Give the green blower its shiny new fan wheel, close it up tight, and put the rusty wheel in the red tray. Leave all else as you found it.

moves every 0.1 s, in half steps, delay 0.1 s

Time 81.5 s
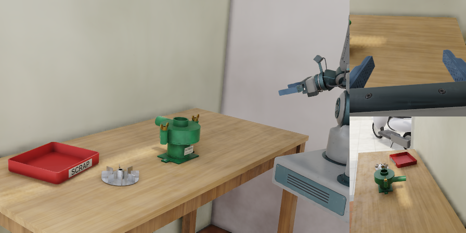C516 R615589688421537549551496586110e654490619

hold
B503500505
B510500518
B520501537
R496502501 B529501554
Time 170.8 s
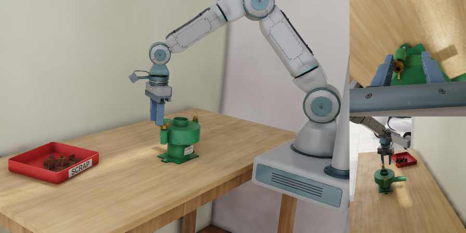C516 R492611627500600500456500590044e568508629

R536500544500486502500
R556500524500486500500
R560500499500484500500
R544500472500484500500
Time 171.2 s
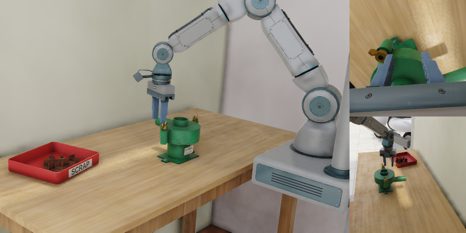C516 R497611635500600500447500585043e572506633

R516500452500484498500
R483500446500484498500e484508492
R452500453500484500500
R438500476500486500500
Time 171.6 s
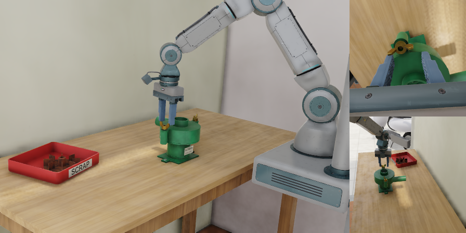C516 R501611627500600500438500578043e575504631

R438500501500486500500
R460502529500484500500
R490500549500484502500
R522500551500484502500
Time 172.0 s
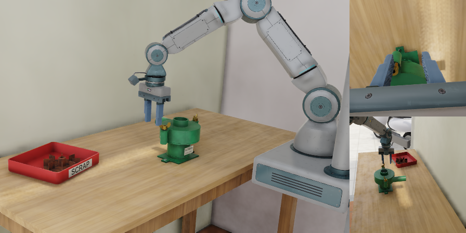C516 R490611626500600500430500571044e567510632

R548500539500486500500
R558500517500486500500
R552500488500484500500
R528500462500484500500
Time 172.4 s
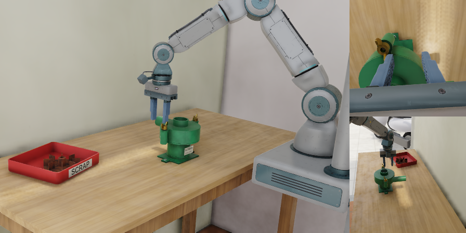C516 R497611634500600500423500563043e573506635

R498500442500484498500
R467502442500484498500e470518488
R445502455500484500500e457532497
R440500483500486500500
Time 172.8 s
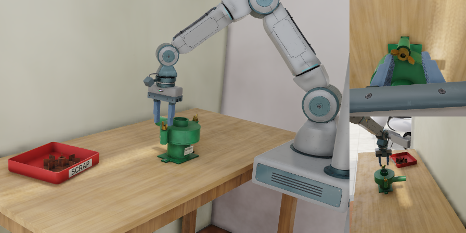C516 R498611625500600500416500554044e572506633

R452500517500486500500
R477500542500486502500
R506500557500486502500
R534500552500484500500
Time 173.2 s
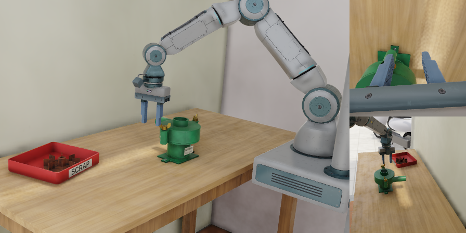C516 R489611625500600500411500545044e566511635

R551498534500484500500
R553500503500484500500
R539500469500484500500
R514502446500484500500
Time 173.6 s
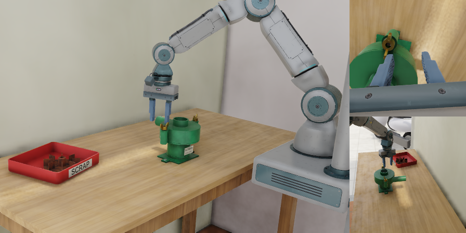C516 R497611632500600500406500535043e573507638

R484500434500484500500
R463500443500486498500e466522489
R447500464500486500500
R450502502500486500500
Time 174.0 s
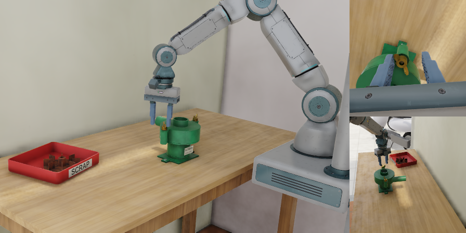C516 R496611621500600500403500524044e570508634

R465500532498484500500
R491500553500484500500
R519500563500486502500
R540500547500486502500
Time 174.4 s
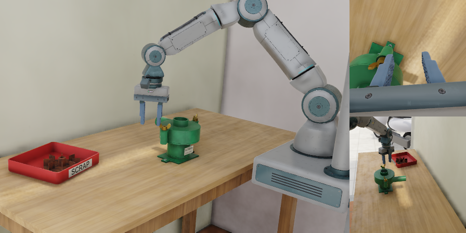C516 R489612625501600500401501513044e566513637

R551500519500484500500
R545500487500484500500
R528500462500486498500
R512500460500490498500
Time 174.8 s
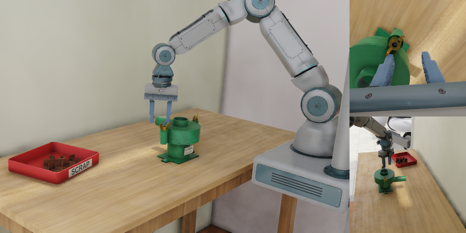C516 R497612630499600500400499503043e573508640

hold
R502500492
hold
hold
